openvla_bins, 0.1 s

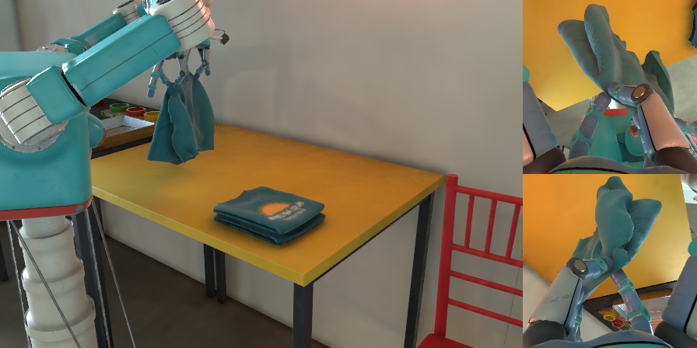R -220 -225 1302, 8 86 50, -91 -14 40, 2, tips 0 -6 123, 97 0 107, 0 9 122, -56 0 124. L -187 -275 1434, -7 99 15, 95 11 -29, 1, tips 0 6 123, 94 0 109, 0 -8 121, -48 0 123. Base. Camera 534, -1 -93 -36

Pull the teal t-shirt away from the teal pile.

123 126 129 128 129 129 0 128 128 128 128 128 128 128 128 128 128 128 128 123 127 129 128 129 129 0 128 128 128 128 128 128 128 128 128 128 128 128 128 128 128
